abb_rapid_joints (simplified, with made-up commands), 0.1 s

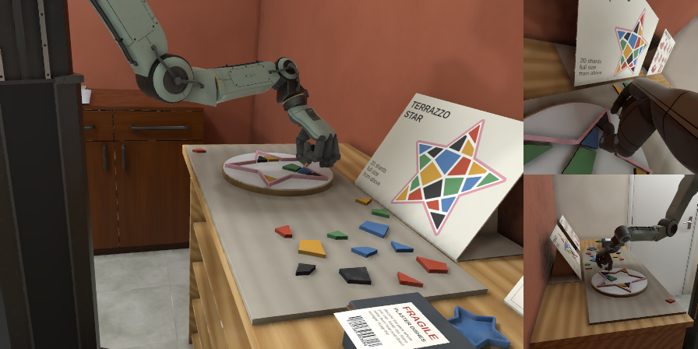R joints -79 26 71 -36 -90 78, 308 561 62, 0 0 -100, 100 -3 0, 12, tips 23 34 128, 23 78 130, 8 52 88, -13 48 78. Torso joints 784. Base. Camera 854 -368 409, -58 74 -34, 77 63 7
MoveAbsJ [-79.0,26.0,70.8,-36.2,-89.8,78.5], v10, fine, tool0;
g_MoveTo 12.2;
Set_thumb [22.7,34.0,128.4];
Set_index [23.4,78.3,129.9];
Set_middle [7.8,52.4,87.9];
Set_ring [-13.3,48.3,77.8];
Set_torso [783.9];
Set_base [0.0,0.0,0.0];

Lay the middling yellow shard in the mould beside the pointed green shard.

MoveAbsJ [-74.3,28.6,66.8,-36.2,-88.2,78.7], v300, fine, tool0;
g_MoveTo 12.0;
Set_thumb [21.7,34.0,128.4];
Set_index [23.4,79.3,129.9];
Set_middle [7.8,52.4,89.9];
Set_ring [-13.3,48.3,79.8];
